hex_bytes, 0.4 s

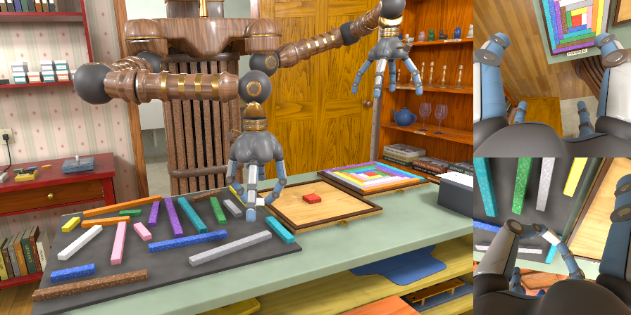R 39 343 813, 0 100 0, 99 0 -16, 38, tips 0 -30 179, 137 0 165, 0 28 179, -136 0 166. L 533 121 1233, 0 100 0, -59 0 -81, 195, tips 0 110 179, 110 0 179, 0 -110 179, -110 0 179. Camera 418, -1 27 96, 100 4 0

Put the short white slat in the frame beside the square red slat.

9B29AB7F77F9810B5FE168008008008038007FE8007FB7F280E800807800801800800800800000800800800800800800800800800800800800
